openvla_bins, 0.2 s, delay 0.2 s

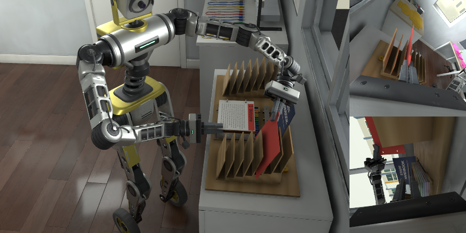R 176 46 1466, 100 -1 -6, 4 83 55, 13. L 346 6 1299, -33 90 -29, -92 -37 -12, 1. Base. Camera 1894, -5 -78 -62

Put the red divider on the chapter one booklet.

119 111 113 128 137 121 70 136 93 121 126 133 121 0 128 128 128
